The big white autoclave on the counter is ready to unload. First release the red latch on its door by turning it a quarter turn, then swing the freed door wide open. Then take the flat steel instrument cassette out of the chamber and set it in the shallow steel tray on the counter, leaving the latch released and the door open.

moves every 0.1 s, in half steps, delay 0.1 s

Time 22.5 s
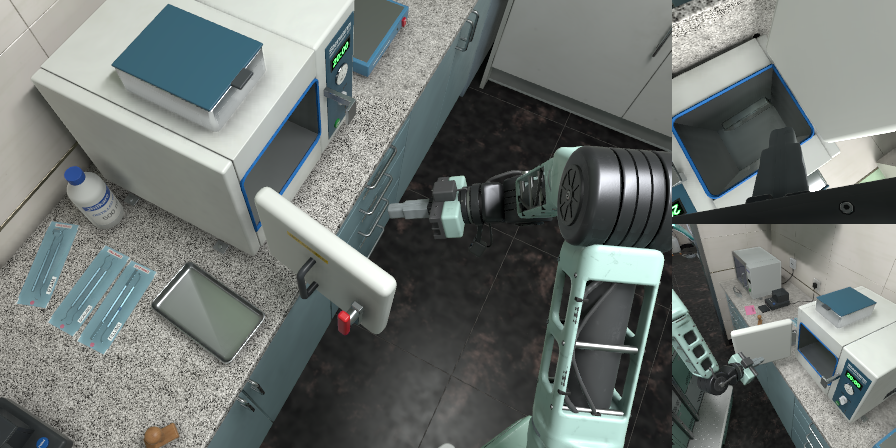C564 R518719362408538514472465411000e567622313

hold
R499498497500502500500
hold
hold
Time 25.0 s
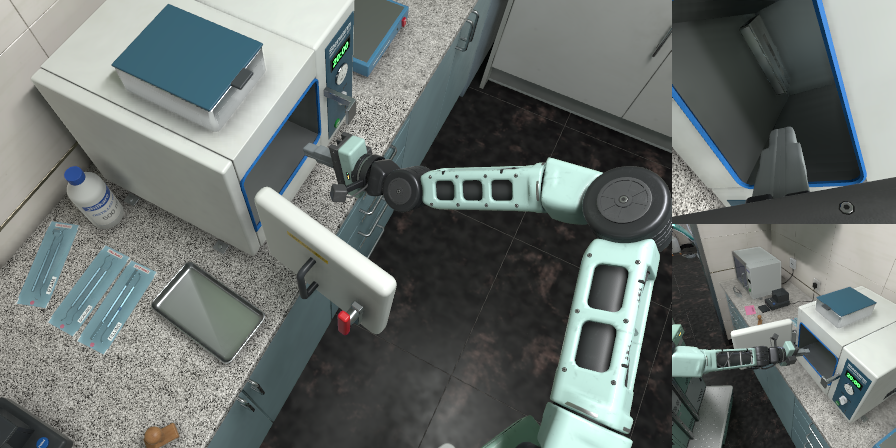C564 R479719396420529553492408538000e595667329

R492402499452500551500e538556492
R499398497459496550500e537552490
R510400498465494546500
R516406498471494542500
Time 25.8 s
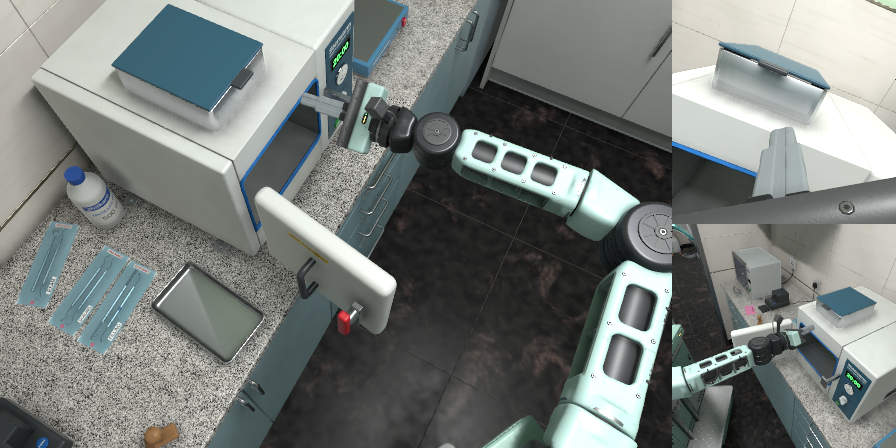C564 R482683397408501539533448578000e606684326

R503482497
R500494496
hold
hold
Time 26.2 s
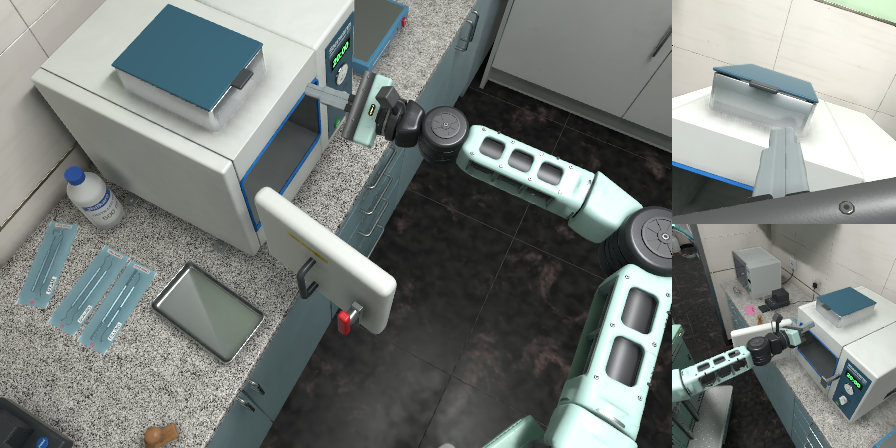C564 R483680397408498539535450579000e607685325

hold
hold
hold
R498498495
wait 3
R500500496
R500504496e499512502
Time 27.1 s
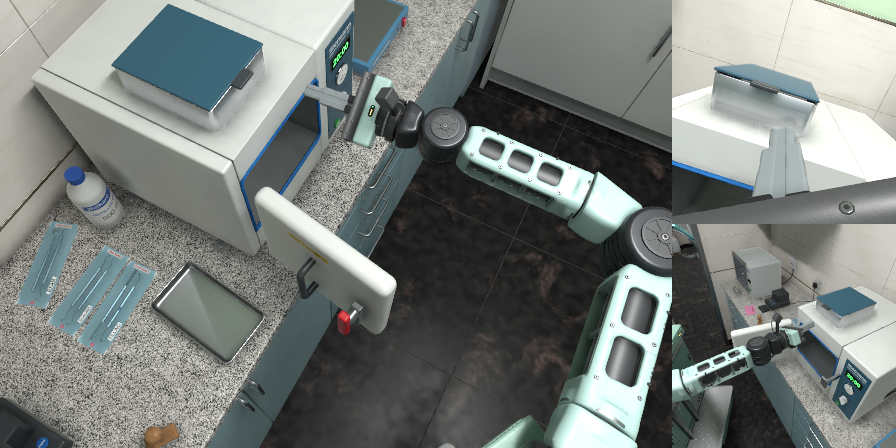C564 R483680397408498539535450579000e607685325

R499514497e500522500
R499524497e498528499
R497532497e499534502
R498540495e500542500
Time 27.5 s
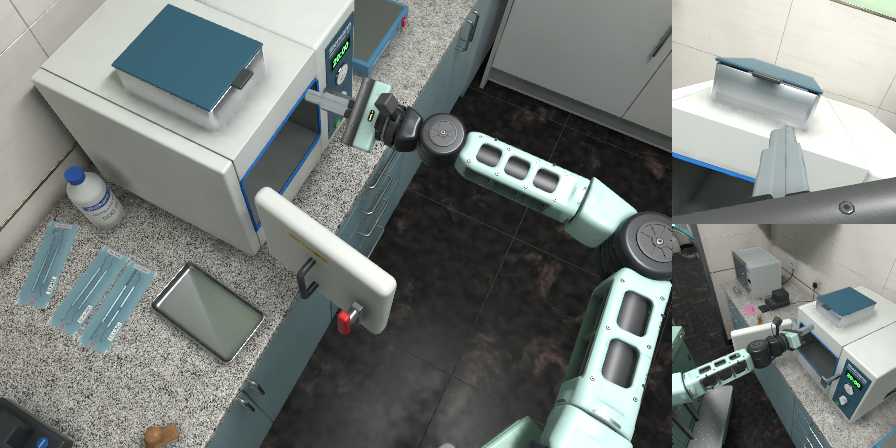C564 R483686397408498539535450579000e607690325

R500548496e502546501
R500546496e500546500
R499542497e500546500
R499542497e500548500
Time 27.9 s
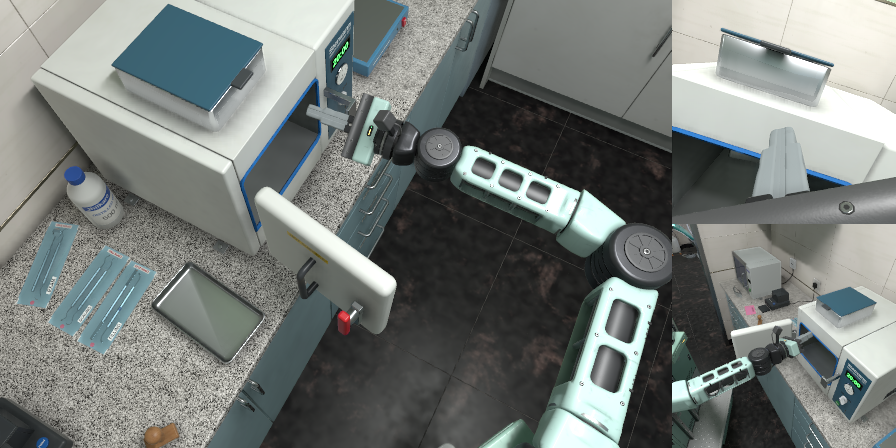C564 R483696397408498539535450579000e607700325

R499542497e500546500
R500542496e500544500
R500536496e500538500
R499530497e500534500
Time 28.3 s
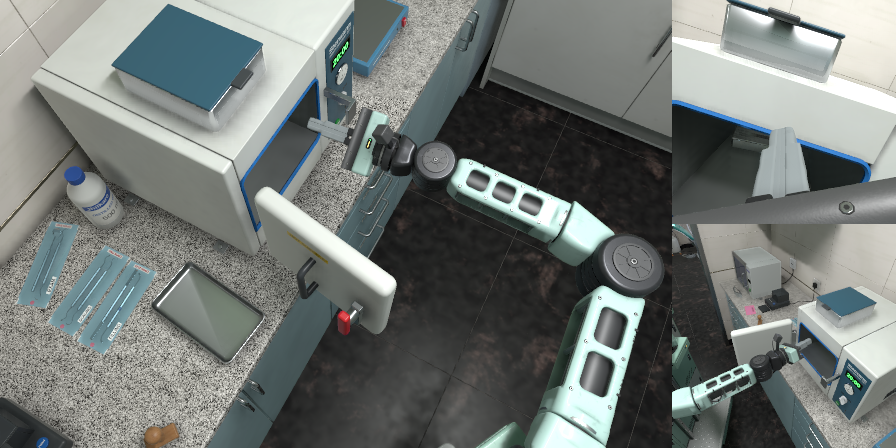C564 R483705397408498539535450579000e607709325

R499534497e500538500
R499538497e497542501
R500542496e503544499
R500544496e503544499
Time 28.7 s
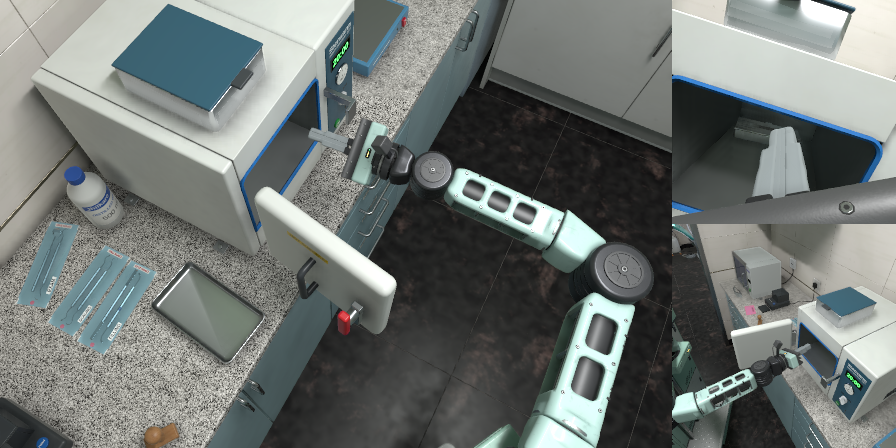C564 R483713397408498539535450579000e607718325

R499540497e500540500
R499532497e500536500
R497538497e500542500
R500542496e499544502
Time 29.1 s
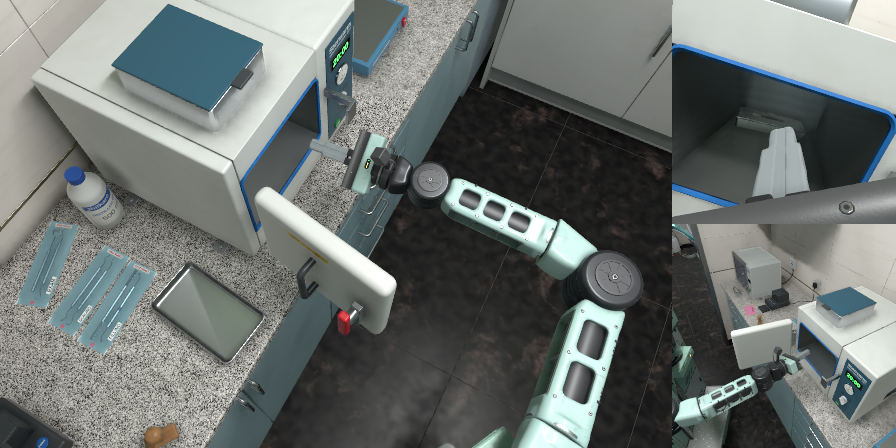C564 R483722397408498539535450579000e607726325

R500544496e500546500
R499542497e500546500
R499544497e500548500
R499546497e500548500
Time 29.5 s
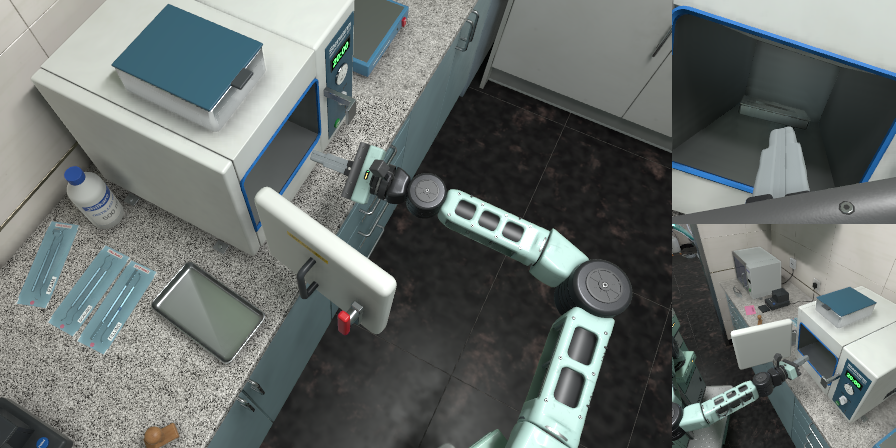C564 R483731397408498539535450579000e607736325

R500538496e500540500
R499534497e500536500
R499530497e499532502
R499526497e500530500
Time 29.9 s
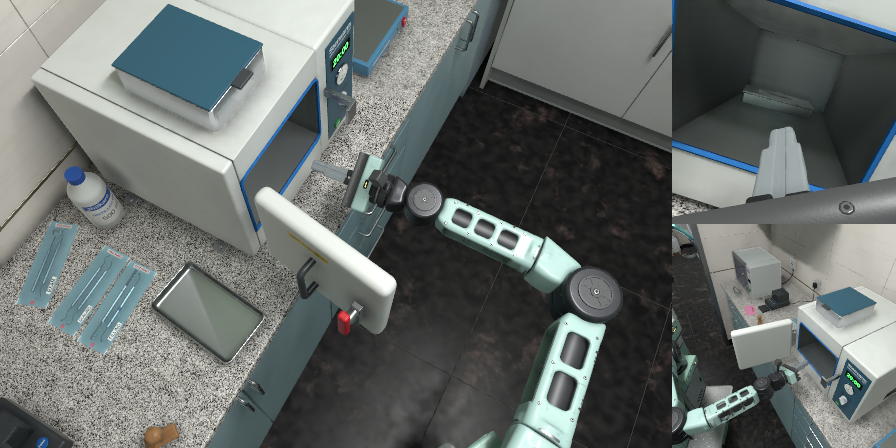C564 R483740397408498539535450579000e607744325

R500518496e497522501
R500508496e503514499
Re497504501
hold
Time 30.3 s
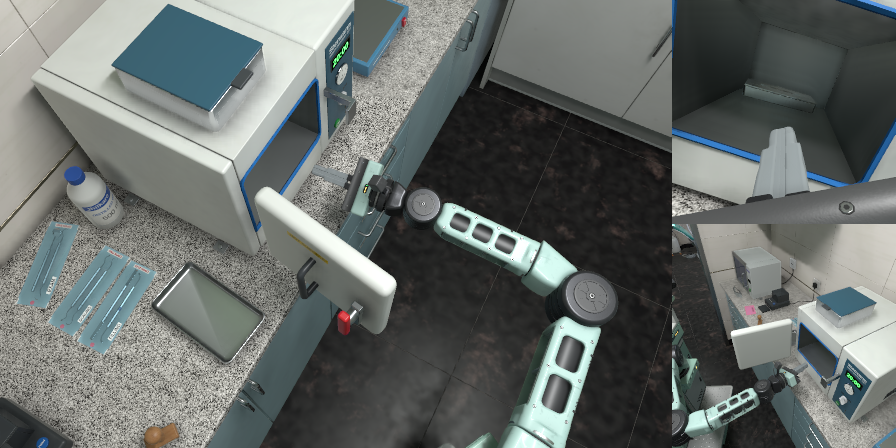C564 R483742397408498539535450579000e607747325

hold
hold
R489500500499500502540
R476500501499500502540
R454500502497502501540
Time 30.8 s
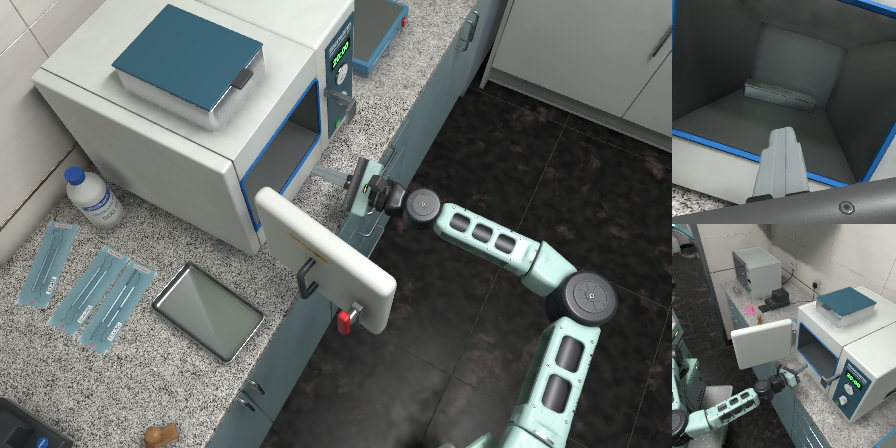C564 R481742397408497539535450579000e605748326

R435498505496502500540
R414498509496504500540
R401500512495506502540
R395500512495506502540
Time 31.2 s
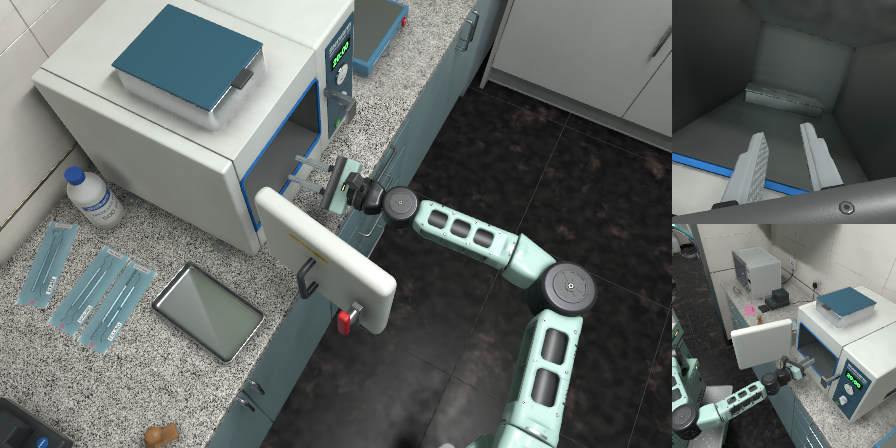C564 R467743399409498541537453580053e591745332

R394500514495504502540
R399500514496504500530
R402502515496504500500
R406500517496504500500
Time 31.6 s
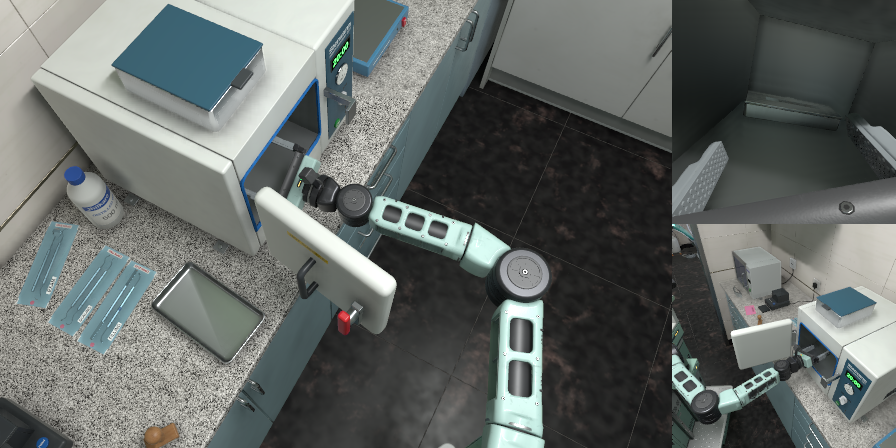C564 R445743402410499544540457581110e571744337

R409502520496504500500
R416500523497504501500
R424502524
R435502525500502500500
